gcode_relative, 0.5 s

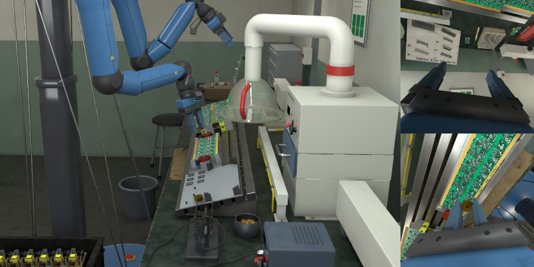R 381 47 133, 26 -1 -96, -74 -65 -19, 26. L 502 323 428, 64 16 -75, -6 98 16, 94. Base. Camera 452 -1659 608, -3 96 -28, 100 4 0

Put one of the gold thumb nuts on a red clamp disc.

T1 G91 G1 X8.5 Y85.8 Z-8.9 A-5.7 B1.2 C23.1 S0.0
